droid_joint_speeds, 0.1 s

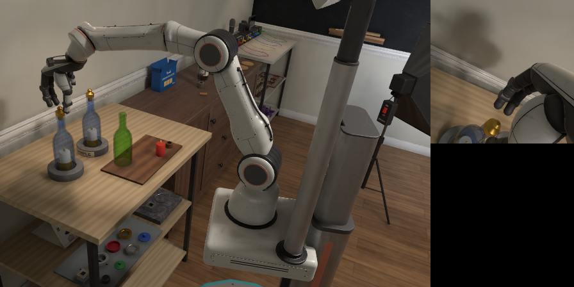R joints 13 23 79 -29 49 13, 765 -176 285, 2 0 -100, 86 -50 2, 52, tips 21 28 177, 34 101 178, 8 101 178, -14 59 85, -31 57 77. Torso joints 520. Base. Camera 154 960 864, 4 -87 -49, -99 -11 11

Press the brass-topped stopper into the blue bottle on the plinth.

[-0.01, -0.34, 0.13, -0.02, 0.24, -0.14, 0.58, 0.002, 0.018, -0.001, 0.000, 0.000, 0.000, 0.000, 0.000, 0.000, 0.000, 0.003, 0.011, -0.010, 0.010, 0.011, 0.000, 0.000, 0.000, 0.00]
